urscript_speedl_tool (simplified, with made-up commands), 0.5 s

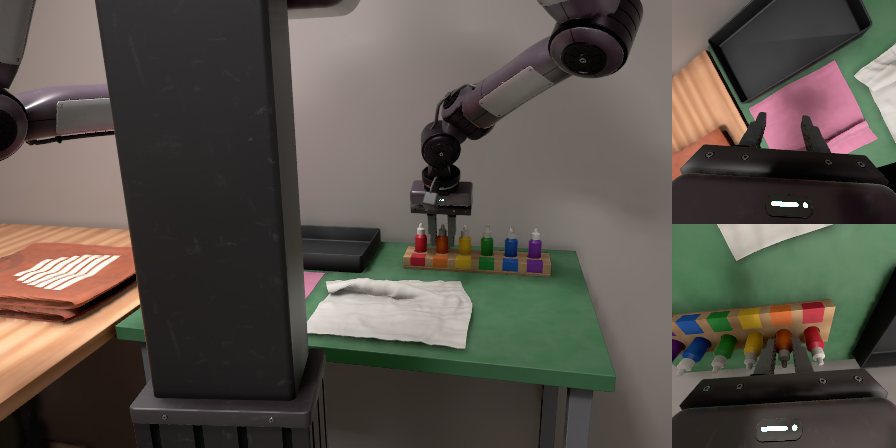R 193 365 1088, 8 95 30, -96 -1 28, 22. L -182 271 1030, 3 94 34, 64 24 -73, 50. Base. Camera 416, -1 29 96, 100 4 0

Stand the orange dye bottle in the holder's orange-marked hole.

right: speedl(in_tool([0.000, 0.001, 0.000, 0.00, 0.00, 0.00]), a=5)
right: rq_move(168)
left: speedl(in_tool([0.000, 0.000, 0.000, 0.00, 0.00, 0.00]), a=5)
left: rq_move(139)
set_base([0.000, 0.000, 0.000])
